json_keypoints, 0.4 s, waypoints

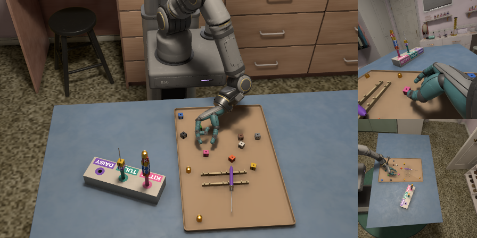R 503 69 878, 82 -7 -57, -9 -100 0, 13, tips 13 21 105, 13 58 105, 6 36 62. Base. Camera 1356 -87 1852, -70 6 -71, 8 100 0
{"arm": {"points": [404.8, 77.8, 946.7, 504.6, 85.3, 878.4, 501.6, 52.3, 878.4], "thumb": [13.2, 21.3, 104.7], "index": [13.1, 57.8, 105.5], "middle": [5.6, 36.1, 61.8]}, "base": [0.0, 0.0, 0.000]}

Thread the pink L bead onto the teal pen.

{"arm": {"points": [429.1, 77.7, 927.3, 529.1, 82.4, 859.1, 525.3, 49.8, 859.1], "thumb": [13.0, 21.1, 104.7], "index": [13.1, 57.4, 105.5], "middle": [5.6, 36.7, 61.1]}}
